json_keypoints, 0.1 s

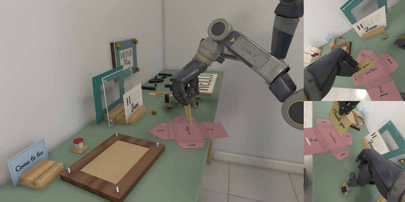R 444 -63 882, 0 1 -100, 61 79 1, 24, tips 17 20 107, 16 75 108, 6 43 74, -10 40 66, -21 39 59. L 411 127 948, -6 -4 -100, -92 -38 7, 0, tips 16 -40 125, 22 -51 126, 4 -53 124, -13 -51 121, -27 -49 109. Base. Camera 257 795 1201, 36 -86 -35, -93 -37 -4
{"right": {"points": [444.1, -63.8, 1001.9, 430.8, -80.3, 881.8, 458.1, -45.2, 882.1], "thumb": [16.6, 19.7, 107.2], "index": [16.3, 75.0, 108.3], "middle": [6.5, 43.3, 74.2], "ring": [-9.7, 40.1, 66.0], "little": [-21.4, 38.9, 59.3]}, "left": {"points": [418.5, 131.0, 1067.4, 402.1, 123.0, 948.4, 420.6, 130.6, 947.0], "thumb": [15.7, -40.0, 124.8], "index": [21.8, -51.2, 125.9], "middle": [4.1, -52.9, 124.2], "ring": [-12.6, -51.4, 121.3], "little": [-27.2, -48.5, 109.5]}, "base": [0.0, 0.0, 0.000]}

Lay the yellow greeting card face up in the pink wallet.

{"right": {"points": [445.4, -69.0, 1001.7, 433.2, -84.3, 881.7, 456.4, -52.6, 881.7], "thumb": [17.2, 23.2, 106.2], "index": [17.3, 70.2, 107.3], "middle": [5.5, 43.3, 74.4], "ring": [-10.7, 40.1, 66.2], "little": [-21.4, 38.9, 60.3]}, "left": {"points": [408.4, 112.2, 1057.5, 386.9, 102.9, 939.4, 405.2, 110.8, 937.2], "thumb": [17.3, -53.1, 120.6], "index": [21.0, -44.8, 123.7], "middle": [4.1, -52.2, 124.4], "ring": [-12.3, -49.1, 120.1]}}
